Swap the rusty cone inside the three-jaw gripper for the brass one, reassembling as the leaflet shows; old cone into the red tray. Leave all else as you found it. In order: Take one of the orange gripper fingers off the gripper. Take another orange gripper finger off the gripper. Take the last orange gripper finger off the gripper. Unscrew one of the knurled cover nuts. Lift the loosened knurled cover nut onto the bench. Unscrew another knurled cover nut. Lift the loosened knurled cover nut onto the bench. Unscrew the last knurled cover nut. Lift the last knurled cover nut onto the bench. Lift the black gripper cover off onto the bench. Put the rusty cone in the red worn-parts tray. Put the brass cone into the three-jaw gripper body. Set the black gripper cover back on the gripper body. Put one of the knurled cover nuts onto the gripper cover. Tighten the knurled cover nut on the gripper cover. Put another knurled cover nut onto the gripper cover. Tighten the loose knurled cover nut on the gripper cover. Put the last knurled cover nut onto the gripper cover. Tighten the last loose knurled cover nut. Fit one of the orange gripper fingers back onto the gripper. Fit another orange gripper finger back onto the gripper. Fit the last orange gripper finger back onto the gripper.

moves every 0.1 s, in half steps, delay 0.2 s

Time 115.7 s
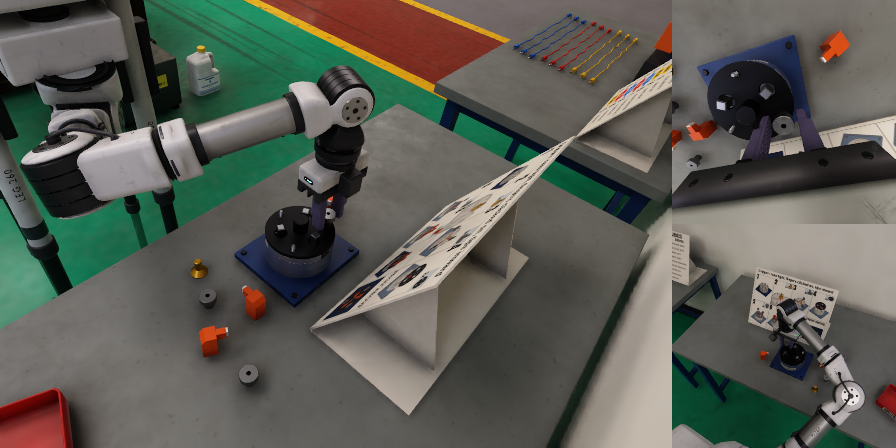C545 R511633385500600500570500571035e427595361

R500500500499624498500e496492501
R500500500501624498500e497504497
R500500500502626499500e500500500
R500500500502626499500e502504499
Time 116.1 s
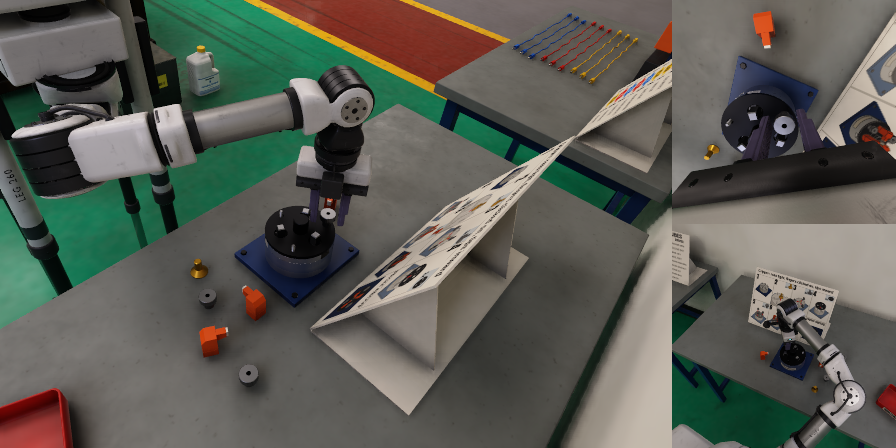C545 R511633385500600500598500479035e425590362

R500500500500626500500e500500500
R500500500500626500500e502504499
R500500500500626500500e500498500
R500500500500624500500e499494502
